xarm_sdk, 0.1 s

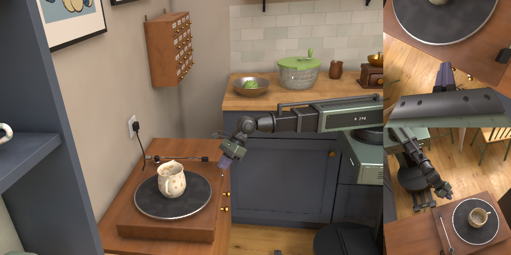R 643 214 133, 48 37 -80, 60 -80 0, 0. Camera 515 1253 805, 21 -88 -43, -98 -19 -7
arm.set_servo_cartesian([643.1, 214.0, 132.8, -179.8, -37.3, 37.0])
arm.set_gripper_position(0)

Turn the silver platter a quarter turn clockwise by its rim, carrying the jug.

arm.set_servo_cartesian([643.0, 213.9, 109.8, -179.8, -38.0, 37.0])
arm.set_gripper_position(2)
